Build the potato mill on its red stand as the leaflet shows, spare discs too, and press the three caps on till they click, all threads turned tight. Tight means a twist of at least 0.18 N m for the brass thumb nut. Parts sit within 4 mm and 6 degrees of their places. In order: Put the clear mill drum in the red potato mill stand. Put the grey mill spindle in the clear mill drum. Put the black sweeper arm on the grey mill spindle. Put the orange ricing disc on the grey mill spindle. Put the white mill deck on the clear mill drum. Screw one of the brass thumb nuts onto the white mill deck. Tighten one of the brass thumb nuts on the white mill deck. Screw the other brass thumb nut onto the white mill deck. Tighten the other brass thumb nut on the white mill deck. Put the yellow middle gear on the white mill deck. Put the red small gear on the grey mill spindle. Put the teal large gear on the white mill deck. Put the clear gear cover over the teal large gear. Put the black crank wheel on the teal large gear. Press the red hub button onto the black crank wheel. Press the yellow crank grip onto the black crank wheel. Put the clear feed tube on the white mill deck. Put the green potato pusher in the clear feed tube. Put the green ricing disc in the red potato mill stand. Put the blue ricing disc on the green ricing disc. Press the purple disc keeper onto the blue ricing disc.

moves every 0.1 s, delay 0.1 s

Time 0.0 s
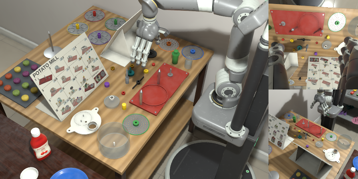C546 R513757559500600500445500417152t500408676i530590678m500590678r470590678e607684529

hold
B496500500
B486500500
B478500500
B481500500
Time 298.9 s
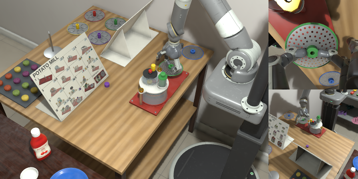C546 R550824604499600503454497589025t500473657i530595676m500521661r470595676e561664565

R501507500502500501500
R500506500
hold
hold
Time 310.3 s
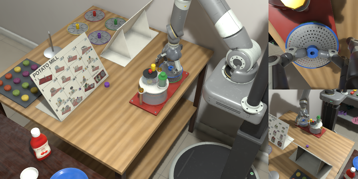C546 R550827604500600502447498585025t500473657i530595676m500521660r470595676e561666567

R500512500
R500514500
R500512500
R500507500
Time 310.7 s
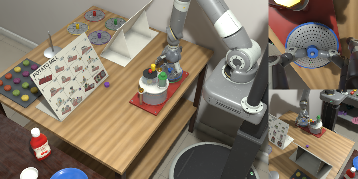C546 R550832604500600502447498585025t500473657i530595676m500521660r470595676e560670571

R500502500
hold
hold
Rt500502499m500496499
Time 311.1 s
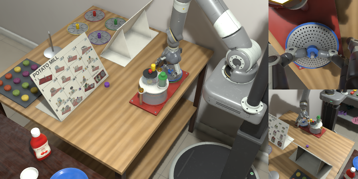C546 R550833604500600502447498585027t500472658i530595676m500522660r470595676e560670572

Rt500500501m500499500
Rt500498500m500501500
Rt500497500m500503500
Rt500496500m500504500
Rt500496500
hold
Rt500497500
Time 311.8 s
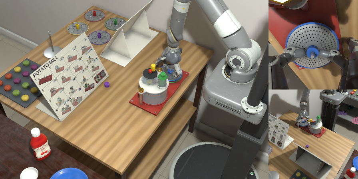C546 R550833604500600502447498585034t500468657i530595676m500526660r470595676e560670572

hold
hold
R500495500t500499500
R500486500t500501500
R500485500t500502501i500513493m500502500r500514493
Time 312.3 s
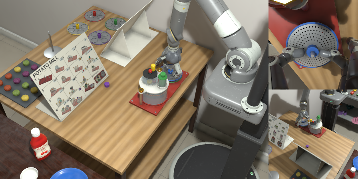C546 R550830604500600502447498585036t500467657i530595676m500526660r470595677e561668570

R500492500i500519490r500517491
Rt500502501i500523486r500521487
Rr500517488
Rt500501500i500509492
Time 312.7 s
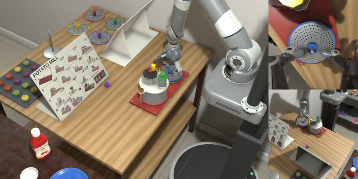C546 R550828604500600502447498585035t500469658i530617663m500528660r470617664e561667569

R500492499t500497500i500507494m500504500r500507494
R500479500r500504496
R500465500
R500454500
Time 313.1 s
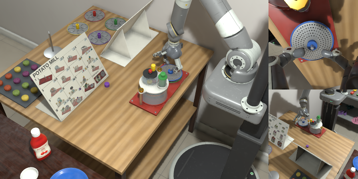C546 R550819604499600503447497585041t500467658i530625657m500531660r470623658e564661562

R500448499
R500447499
R499448500
R498448500
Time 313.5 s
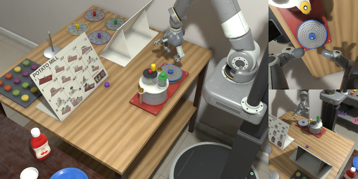C546 R550796604499600503447497585042t500466658i530625657m500532660r470624657e575648547

R487457498500503499500
R471473494500509499500e497497482
R458494491500515499500
R453513490500519499500
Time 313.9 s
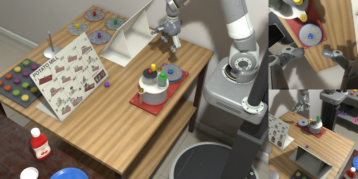C546 R539784602500600503459497591042t500466658i530625657m500532660r470624657e576646538

R453523490500521500500
R454526490500521501500
R454526490500522501500
R455526490501522501500
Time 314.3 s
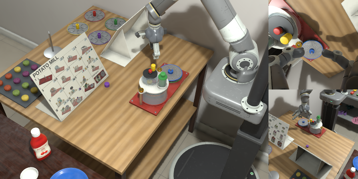C546 R518794598501600503492497600042t500466658i530625657m500532660r470624657e557657536

R455526490501521501500
R454526490501521501500
R454526490501522502500
R454526490501522502500
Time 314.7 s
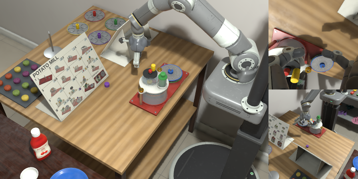C546 R498806593502600504525496597042t500466658i530625657m500532660r470624657e541672531

R455526490500522501500
R455526490500521501500
R454526490501521501500
R454525490501521501500
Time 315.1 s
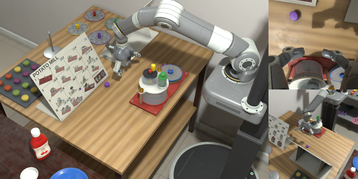C546 R477818589504600503556495582042t500466658i530625657m500532660r470624657e528691527

R455526491501521501500
R457526492501521502500
R467526494501516502500
R483526496500508501500
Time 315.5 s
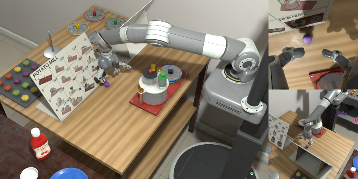C546 R459830585505600503578494562042t500466658i530625657m500532660r470624657e521711527

R494519500
R499508502
hold
hold
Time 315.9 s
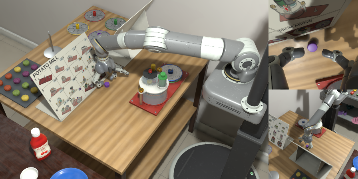C546 R458835585504600503580495560042t500466658i530625657m500532660r470624657e520716528

R500500500
R500505500
R500512501
R500516501
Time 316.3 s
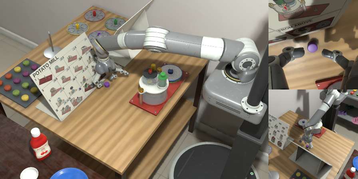C546 R457837585504600503580495560042t500466658i530625657m500532660r470624657e520718529

R500516501500500501500
R500511500
R500504500
hold
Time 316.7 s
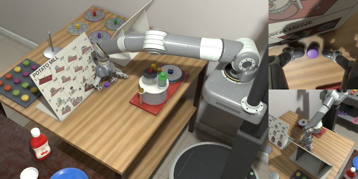C546 R457842585503600503580496560042t500466658i530625657m500532660r470624657e519721529

hold
Rt500507500m500495500
hold
Rm500495500
Rt500504500m500495500
Rm500495500
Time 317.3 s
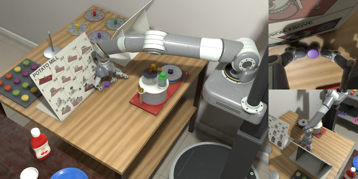C546 R457842585503600503580496560031t500472658i530625657m500527660r470624657e519721529

Rt500502500m500495500
Rt500498499m500499499
Rt500499498i500498502m500497498r500497503
Rt500500499i500496504r500494505
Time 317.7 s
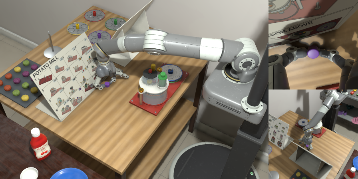C546 R457842585503600503580496560028t500473658i530625657m500524660r470624657e519721529

Rt500502499i500495505m500497499r500493506
R500497500i500495504r500492506
R500492500i500496503r500493505e500498495
R500489500r500494504e501495494
